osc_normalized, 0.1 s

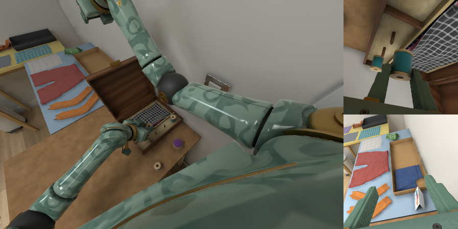R 716 -26 477, 84 25 -48, 28 -96 0, 73. L 411 -51 114, 35 -57 -74, 85 52 0, 31. Base. Camera 112 -32 620, 51 -25 -82, -45 -89 0

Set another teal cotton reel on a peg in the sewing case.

[0.000, 0.000, 0.000, 0.000, 0.000, 0.000, -0.32, -0.002, -0.064, -0.008, 0.001, 0.000, -0.005, 0.47, 0.000, 0.000, 0.000]
